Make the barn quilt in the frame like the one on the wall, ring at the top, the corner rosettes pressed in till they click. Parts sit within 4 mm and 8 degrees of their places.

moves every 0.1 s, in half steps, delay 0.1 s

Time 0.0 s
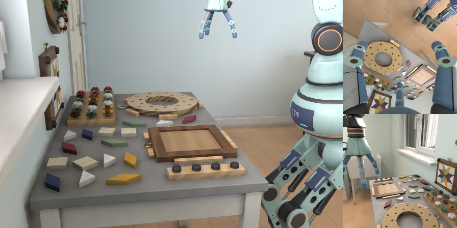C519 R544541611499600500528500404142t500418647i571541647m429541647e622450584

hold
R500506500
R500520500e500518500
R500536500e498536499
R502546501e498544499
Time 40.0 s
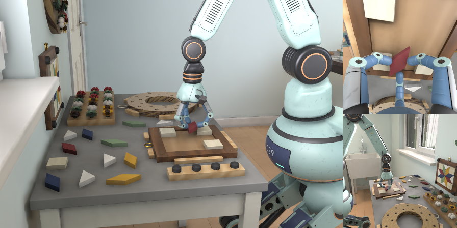C519 R517605515500600500402500521037t500473633i522513633m477513633e565470516

R497512497
R500512500
R502510501
R503506500
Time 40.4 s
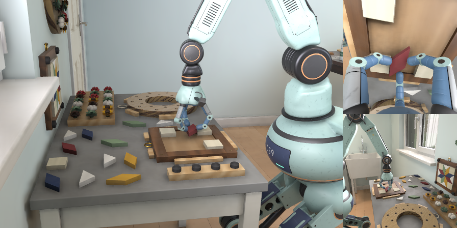C519 R517608515501600499402501519037t500473633i522513633m477513633e562471516

R503506500
R500508500
R500506500
Rt500503498i499498499m501498499
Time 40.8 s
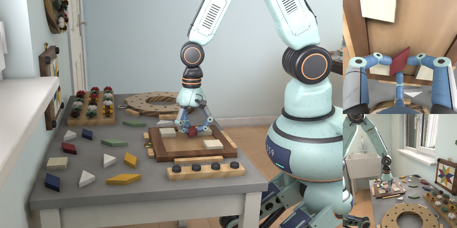C519 R517610515501600499402501519037t500473633i522513633m477513633e561472516

Rt500501500i500499500m500499500
Rt500499500i501501500m499501500
Rt500496500i503502500m497502500
hold
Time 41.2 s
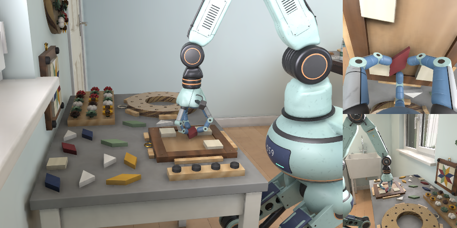C519 R518610515501600499402501519037t500472633i523513633m477513633e561472516

Rt500498500i503502500
hold
hold
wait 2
R500492500
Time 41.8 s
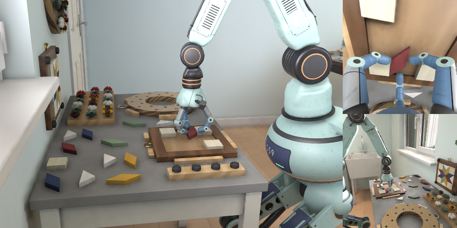C519 R518610515501600499402501519044t500470633i526515633m474514633e561472516

R497482500500498500500t500499500i501501500m498501500
R480472501500490500500
R457468500500482500500
R428474501500480500500i501500499
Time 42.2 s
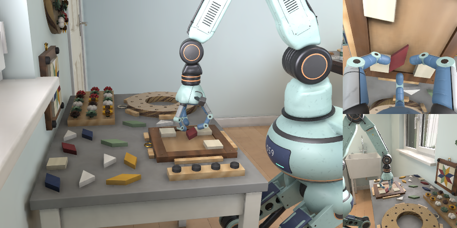C519 R516606515501600499401501515046t500469633i527516633m473515633e563471516

R407484503500478500500
R394490503500478500500
R395496501500480503500
R392498501500478503500
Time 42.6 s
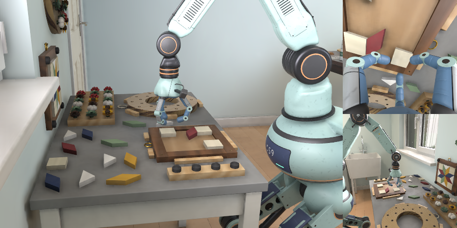C519 R497602515501600499400501499047t500469633i527516632m472515633e555475517

R394500503502478501500
R394502503502478501500
R395502501499478502500
R395500501499478502500
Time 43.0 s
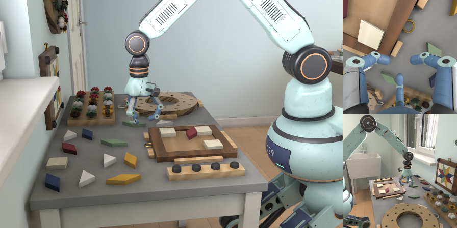C519 R471602515501600500402501480047t500469633i528516632m472515633e539490517

R392502501500480503500
R392506501500480503500
R394510503500478503500
R404520504500478503500
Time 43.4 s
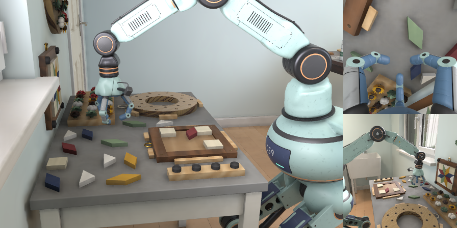C519 R448603516501600500406501465047t500469633i528516632m472516633e525508518

R414530501500478503500
R442536500500478503500
R469536499500480503500
R487520499500488503500
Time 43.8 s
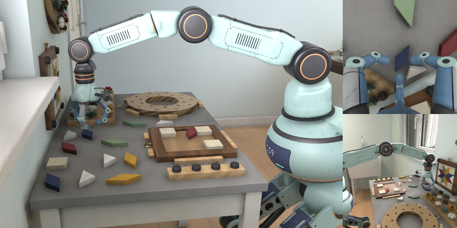C519 R433609516501600500413501450047t500469633i528516632m472516633e517530519

R496506502
hold
hold
R498506499
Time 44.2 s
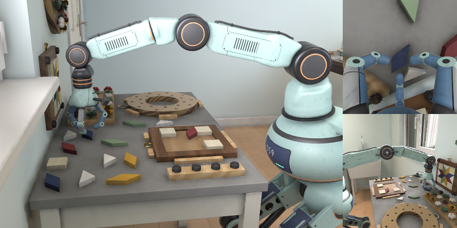C519 R432611516500600500415500447047t500469633i528516632m472516633e517530519

R500512497499498502500
R500514497
R500512500
hold
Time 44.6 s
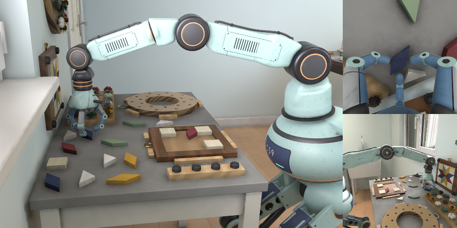C519 R432613516500600500416500446047t500469633i528516632m472516633e516531519

R500502500
Rt500504499i496498500m504498499
hold
Rm505498500
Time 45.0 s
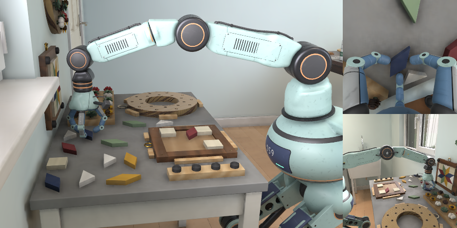C519 R431614516500600500416499446044t500470633i526515632m474515633e516531519

Rt500506500i496498500m504498500
Ri496498500m504498500
Rt500501500i499499500m501499499
Rt500502498i497497497m504497497
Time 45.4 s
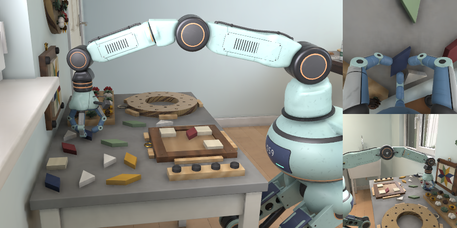C519 R432614516500600500416499446037t500474633i523514633m477514633e516531519

Ri497497497
Rt500503499i496497498m504497498
Ri497497499m503497499
hold
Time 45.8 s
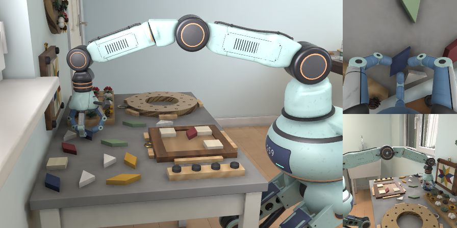C519 R431614516500600500416499446036t500473633i522514632m479514632e516531519

hold
R500494500
R500482500
R507464498
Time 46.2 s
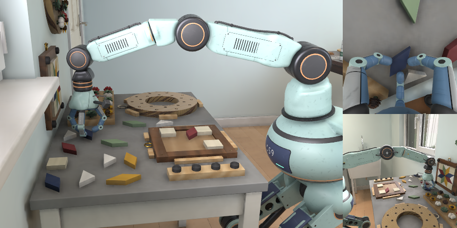C519 R432613516500600500416500446036t500473633i522514632m479513632e516531519

R521450494
R549448487
R575452481501498498500t500504498i498497499m501497499
R592466477
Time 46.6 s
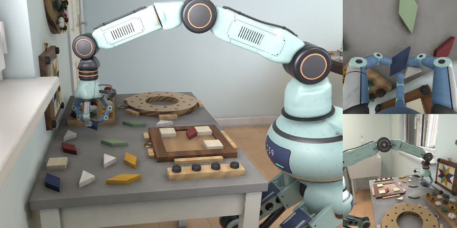C519 R441602513499600500416499446036t500473633i522514632m479513632e524511517

R599480475
R602492475
R602498475
R603500473
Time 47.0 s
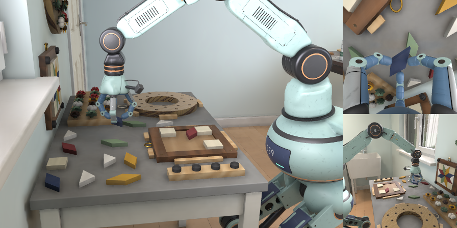C519 R463599508499600500416499446036t500473633i522514632m478513632e538491514

R603500473
R602500475
R602500475
R602500475i499496499m500497500
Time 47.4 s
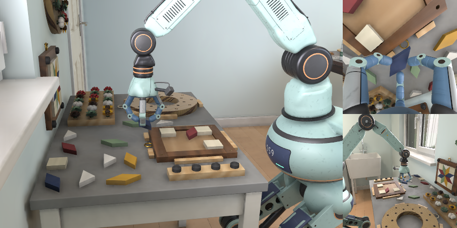C519 R486599502499600500416499445036t500473633i522514632m478513632e551479512

R602502475500498497500
R602504475
R599506475
R592510477
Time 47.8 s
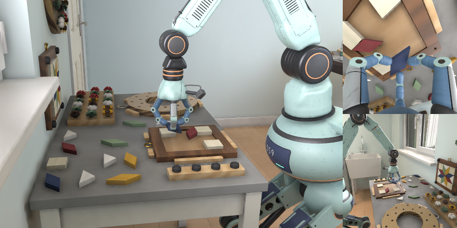C519 R505600497499600500417500445037t500473633i522513633m478513633e560473511

R579516479
R559524485
R535526491
R514518496
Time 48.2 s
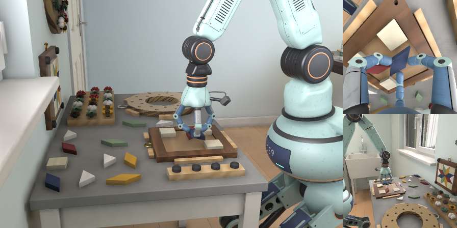C519 R521604493500600500417500445037t500473633i523513633m477513633e567469510

R503506500500498500500
R500500500
hold
hold
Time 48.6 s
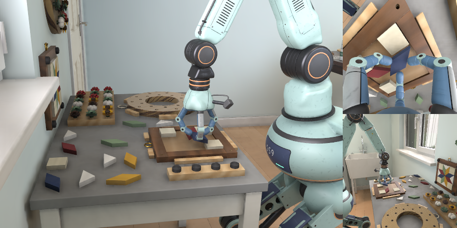C519 R522605493500600500417500444037t500473633i523513633m477513633e566470510

R497506500500502506500
R497512500501504508500
R498512499
R498512499
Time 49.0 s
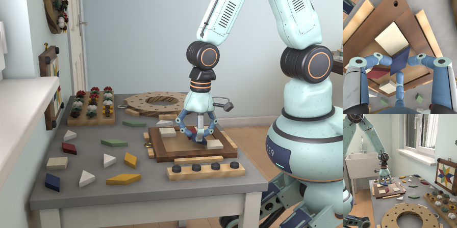C519 R521607493496600500416497446037t500473633i523513633m477513633e566470509

R500510500
R504506501
R504506501
R500508500
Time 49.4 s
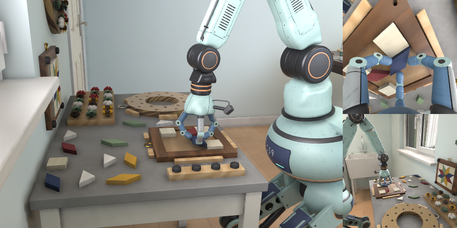C519 R522609493496600500416497445037t500473633i523513633m477513633e564471509

hold
Rt500503498i499498499m501498499
Rt500501500i500499500m500499500
Rt500499500i501501500m499501500
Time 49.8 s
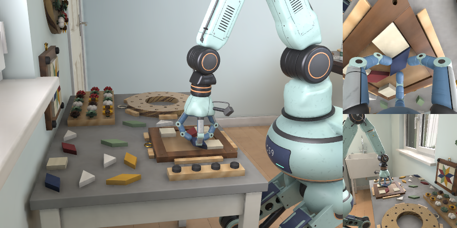C519 R521610493496600500416497445037t500473633i523513633m477513633e564471508

Rt500496500i503502500m497502500
hold
Rt500498500m497502500
hold
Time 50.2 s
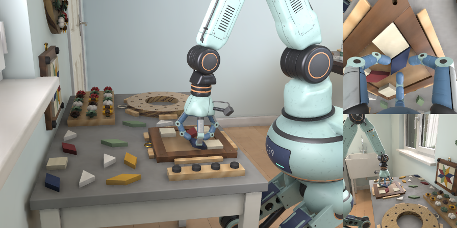C519 R521610493496600500416497445044t500470633i525515633m474515633e564471508

hold
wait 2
R500492500
R498482499t500498500i502501500m499501500
R488472487500496500500m499501499
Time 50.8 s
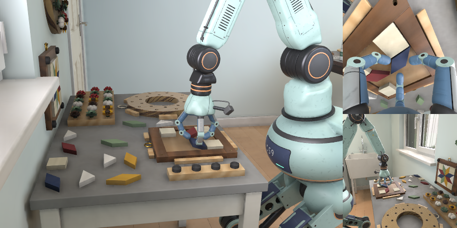C519 R521608493496600500416497445044t500470633i526515633m474515633e565470509

R474470472500492500500
R451474452501492498500
R436482436500492497500
R429492430498490499500
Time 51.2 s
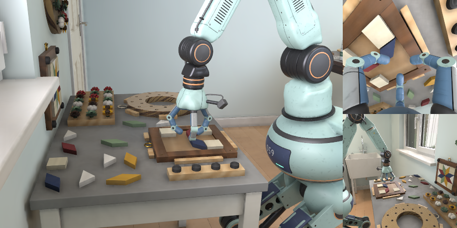C519 R514602485497600501419498441047t500468633i527516633m473516632e565471508

R429496430500490500500
R430498428500490500500
R430500428498490499500
R427502428498490499500
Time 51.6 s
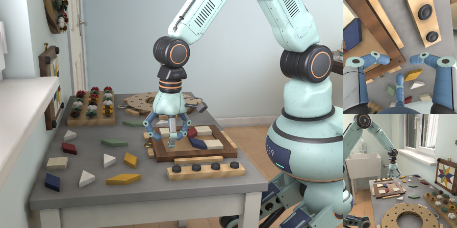C519 R496601467498600501424499435047t500468633i527516633m473516632e554480498

R426504427500490500500
R429506427500490500500
R430512428497490500500
R436522436497490500500
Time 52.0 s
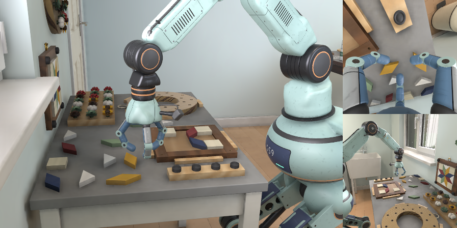C519 R481603451500600501430500429047t500468633i527516633m473516632e543493490

R445530447499490502500
R464534463499492502500
R482534481498492499500
R494520495
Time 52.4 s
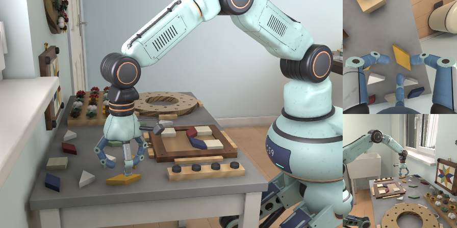C519 R472610443501600500435501424047t500468633i527516633m473516632e537506484

R497506500499498502500
hold
hold
R501506498
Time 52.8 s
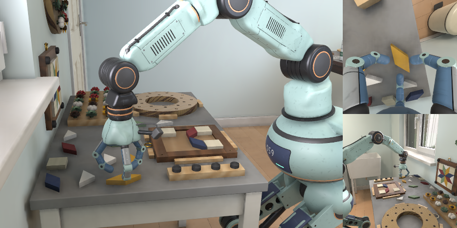C519 R472611443500600500435500424047t500468633i527516633m473516632e536506484

R503514497500498500500
R503516497
R500514500
R500508500
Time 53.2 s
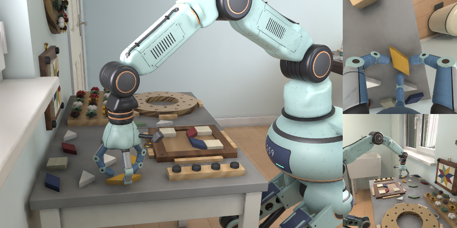C519 R472614442500600500436500423047t500468633i527516633m473516632e536508483

hold
Rt500504499i496498499m504497500
hold
Ri495497500
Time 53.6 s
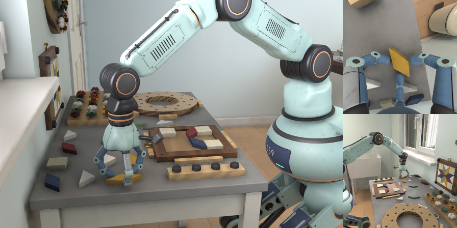C519 R472614442500600500436500423042t500471632i525515632m475514632e536508483

Rt500506500i496497500m504498500
Ri496497500m504498500
Rt500502499i499499499m502499499
Rt500502498i496497497m503498498
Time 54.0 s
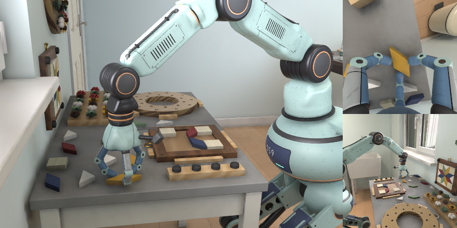C519 R472614442500600500436500423037t500474633i523514633m477513633e536508483

Rm503499498
Ri496498498
Ri498499499m502501499
hold
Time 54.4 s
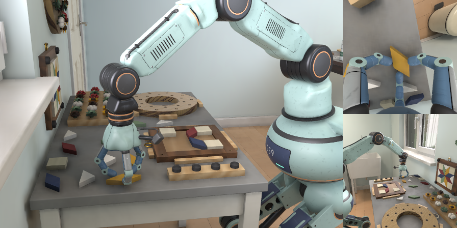C519 R472614442500600500436500423036t500474632i523513632m477512632e536508483

Rt500501500
R500492500i497498499
R500482500
R505462507500498500500
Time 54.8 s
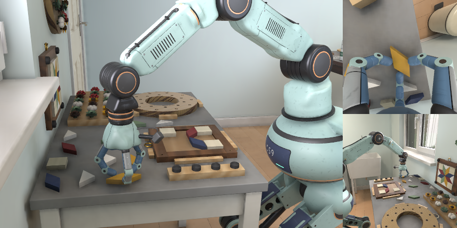C519 R472612442500600500436500423036t500474632i524514632m478512632e536507483

R515448519500494500500
R534446543500492500500
R551454566500492500500
R561468580500494500500
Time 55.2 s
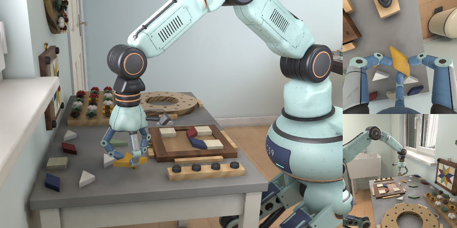C519 R479601451500600499440499420036t500474632i524513632m478512632e543493490

R565482584501494498500t500501499i496498498m503501499
R567492585501492498500
R567498585501492498500i495498498
R567500585501494498500i496498498
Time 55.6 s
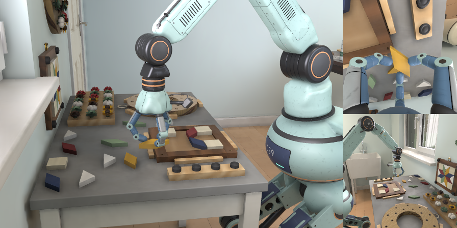C519 R494599470499600499444499417036t500474632i524514632m478513632e553480500

R567500585501494498500
R568500586501492498500
R568500586501492498500
R566502582501492498500
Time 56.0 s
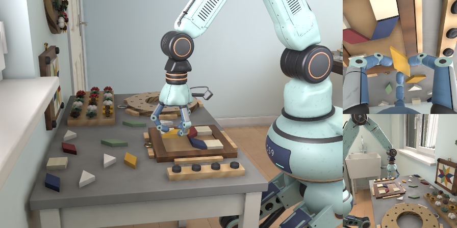C519 R507599487500600499449499414036t500474632i524514632m478513632e561473507

R566506582501494498500
R562512578501494498500
R554518572501492498500
R539524550501492498500i495499498
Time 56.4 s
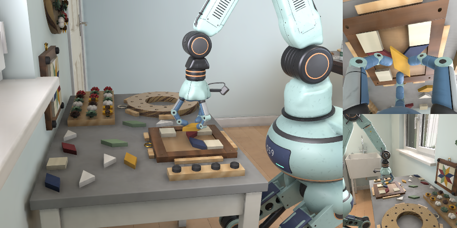C519 R521601504500600499453499412036t500474632i524514632m478513632e570468513

R525526530501494498500
R512518513i496499499m502500500
R502506504
Ri496498498
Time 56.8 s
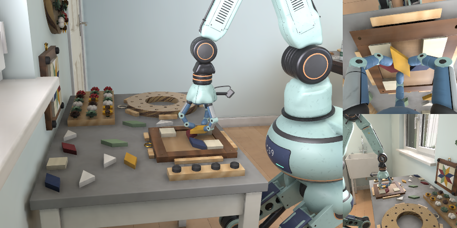C519 R525605510500600500456500410037t500474632i523514633m478513632e569468515

Rm502500499
R500502500
R502508501496502499500
R502512501491504498500i497499498
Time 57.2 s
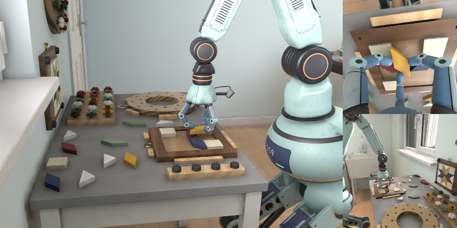C519 R525606510501600499456499410037t500474632i523514633m478513632e568468515

R500514503493502499500
R499512502i496499498
R500510500i496498498
R500506500
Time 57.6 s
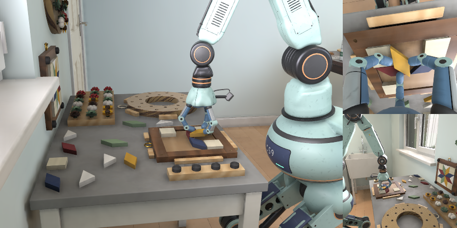C519 R525609510501600496455497411037t500474632i523514632m477513632e566470516

R499504502
R499504502
hold
Rt500500501i497499499
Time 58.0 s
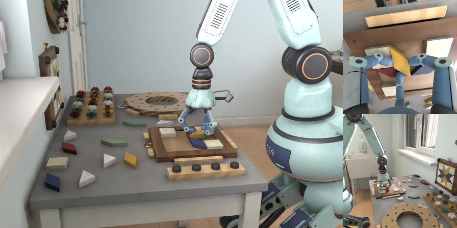C519 R525610511501600496455497411037t500474632i523514632m477513632e565470516

Rt500500501i499500500m501500500
Rt500499500i501501500m499501500
Rt500497499i503501500m497501500
hold
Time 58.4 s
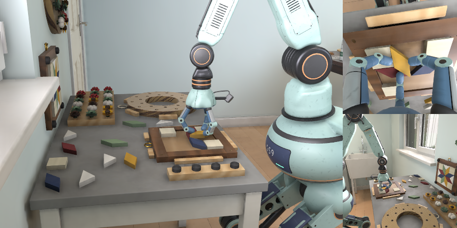C519 R525610511501600496455497411038t500473632i524515632m477514632e565470516

Ri502500500m498501500
Rt500499500m499501500
Rt500499501
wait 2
R500492500
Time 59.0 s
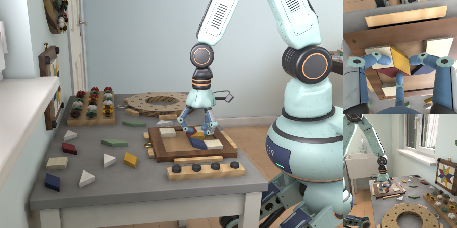C519 R525610511501600496455497411043t500470633i526515632m475515632e565470516

R497482500500502500500t500498500i502501500m498501500
R485474508500512500500
R470472519501522498500
R447476530501526498500
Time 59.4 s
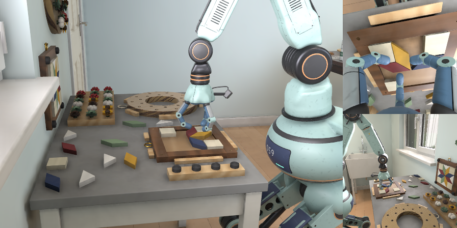C519 R523605512501600496450497414046t500469633i527516632m473515632e567469516

R428482540503526500500
R419490546503526500500
R418494548503526500500
R418498548503526500500
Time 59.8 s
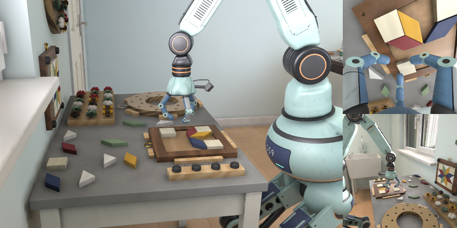C519 R505602522501600497432499427047t500468633i528516632m473516632e560472519

R417500547502526501500
R415502548502526501500
R417504549503526500500
R418508548503526500500
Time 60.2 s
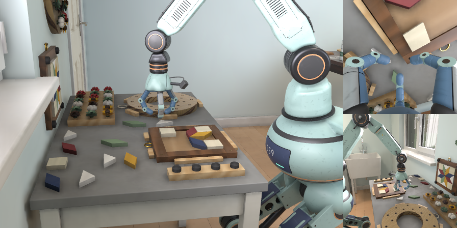C519 R487602533501600498419500442047t500468633i528516632m473516632e549480524

R418512545502526501500
R426522542503526503500
R440530535503524503500
R460534524503526503500
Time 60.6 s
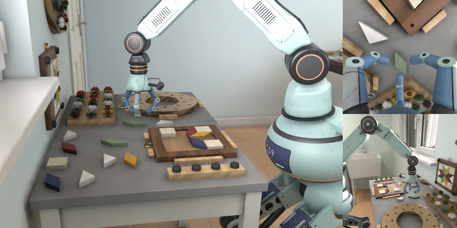C519 R471606542501600499409500459047t500468633i528516632m473516632e538491528

R482532511502524501500
R495520503502514501500
hold
hold
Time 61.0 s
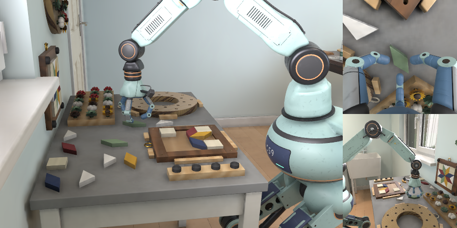C519 R468611544500600500405500470047t500468633i528516632m473516632e535494529

hold
R499508502
R499514502
R499516502
